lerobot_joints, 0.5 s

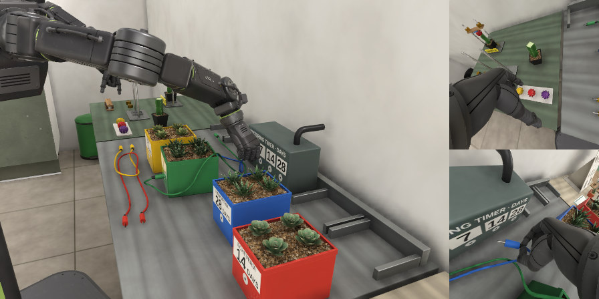R joints 77 80 -100 93 57 -68 125, 462 -538 905, 23 19 -96, -7 -98 -21, 0, tips 13 31 90, 16 44 91, 5 37 53, -9 35 47, -18 35 43. L joints 110 43 -121 128 67 -66 109, 433 116 996, -22 -20 -95, -93 -26 27, 53, tips 12 5 105, 12 -84 105, 5 -37 63, -8 -34 55, -18 -33 50. Torso joints 772. Base. Camera -230 -1088 1300, 68 63 -38, 68 -73 1
{"right_j1.pos": 76.8, "right_j2.pos": 80.2, "right_j3.pos": -100.1, "right_j4.pos": 92.7, "right_j5.pos": 56.6, "right_j6.pos": -67.7, "right_j7.pos": 124.5, "right_grip.pos": 0, "right_thumb_x.pos": 13.2, "right_thumb_y.pos": 31.3, "right_thumb_z.pos": 90.4, "right_index_x.pos": 15.9, "right_index_y.pos": 43.6, "right_index_z.pos": 91.1, "right_middle_x.pos": 5.0, "right_middle_y.pos": 37.4, "right_middle_z.pos": 53.1, "right_ring_x.pos": -8.5, "right_ring_y.pos": 35.2, "right_ring_z.pos": 46.9, "right_little_x.pos": -18.2, "right_little_y.pos": 34.8, "right_little_z.pos": 42.7, "left_j1.pos": 109.7, "left_j2.pos": 43.0, "left_j3.pos": -120.8, "left_j4.pos": 127.6, "left_j5.pos": 67.1, "left_j6.pos": -65.7, "left_j7.pos": 109.5, "left_grip.pos": 65, "left_thumb_x.pos": 12.3, "left_thumb_y.pos": 5.2, "left_thumb_z.pos": 104.8, "left_index_x.pos": 12.3, "left_index_y.pos": -83.6, "left_index_z.pos": 105.2, "left_middle_x.pos": 5.3, "left_middle_y.pos": -36.8, "left_middle_z.pos": 62.6, "left_ring_x.pos": -8.2, "left_ring_y.pos": -34.3, "left_ring_z.pos": 55.1, "left_little_x.pos": -18.0, "left_little_y.pos": -33.2, "left_little_z.pos": 49.7, "t1.pos": 771.6, "forward.pos": 0.0, "left.pos": 0.0, "turn_left.pos": 0.0}

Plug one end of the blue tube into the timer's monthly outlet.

{"right_j1.pos": 73.6, "right_j2.pos": 77.6, "right_j3.pos": -100.2, "right_j4.pos": 82.6, "right_j5.pos": 64.3, "right_j6.pos": -71.5, "right_j7.pos": 138.1, "right_grip.pos": 0, "right_thumb_x.pos": 19.6, "right_thumb_y.pos": 58.0, "right_thumb_z.pos": 68.3, "right_index_x.pos": 22.8, "right_index_y.pos": 20.1, "right_index_z.pos": 67.9, "right_middle_x.pos": 5.0, "right_middle_y.pos": 37.4, "right_middle_z.pos": 53.0, "right_ring_x.pos": -8.8, "right_ring_y.pos": 34.5, "right_ring_z.pos": 47.5, "right_little_x.pos": -17.7, "right_little_y.pos": 34.1, "right_little_z.pos": 43.3, "left_j1.pos": 109.7, "left_j2.pos": 43.1, "left_j3.pos": -120.7, "left_j4.pos": 127.6, "left_j5.pos": 67.2, "left_j6.pos": -65.7, "left_j7.pos": 109.4, "left_grip.pos": 65, "left_thumb_x.pos": 12.3, "left_thumb_y.pos": 5.2, "left_thumb_z.pos": 105.0, "left_index_x.pos": 12.4, "left_index_y.pos": -83.4, "left_index_z.pos": 105.4, "left_middle_x.pos": 5.3, "left_middle_y.pos": -36.8, "left_middle_z.pos": 62.7, "left_ring_x.pos": -8.2, "left_ring_y.pos": -34.2, "left_ring_z.pos": 55.1, "left_little_x.pos": -17.8, "left_little_y.pos": -33.2, "left_little_z.pos": 49.8, "t1.pos": 771.2, "forward.pos": 0.0, "left.pos": -0.2, "turn_left.pos": 0.0}
